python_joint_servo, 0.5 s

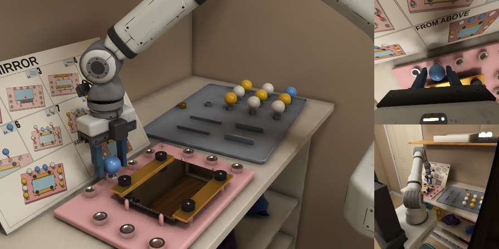R joints -33 50 80 -1 50 41, 601 347 56, 2 -1 -100, -13 -99 1, 48. Torso joints 510. Base. Camera 59 841 475, 52 -74 -41, -82 -58 0
arm.servo_j([-0.576, 0.877, 1.388, -0.025, 0.866, 0.718])
arm.gripper.move(0.048)
torso.move(0.510)
base.move(0.000, 0.000, 0.000)

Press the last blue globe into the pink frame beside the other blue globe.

arm.servo_j([-0.576, 0.847, 1.386, -0.029, 0.900, 0.719])
arm.gripper.move(0.050)
